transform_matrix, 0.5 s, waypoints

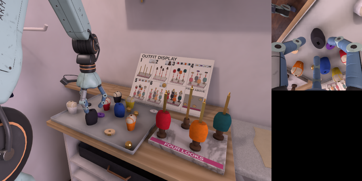R 405 11 91, 0 0 -100, 100 -7 0, 57, tips 0 -37 146, 31 18 146, -31 18 146. Base. Camera -143 -244 385, 93 11 -36, 13 -99 3
matrix: 0.068 0.998 -0.004 0.405 0.998 -0.068 -0.001 0.011 -0.001 -0.004 -1.000 0.091; gripper: 0.057; thumb: 0.000 -0.037 0.146; index: 0.031 0.018 0.146; middle: -0.031 0.018 0.146
base: 0.000 0.000 0.000

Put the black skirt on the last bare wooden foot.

matrix: 0.059 0.998 -0.004 0.406 0.998 -0.059 0.000 0.010 -0.001 -0.004 -1.000 0.067; gripper: 0.050; thumb: 0.000 -0.033 0.146; index: 0.028 0.016 0.146; middle: -0.028 0.016 0.146
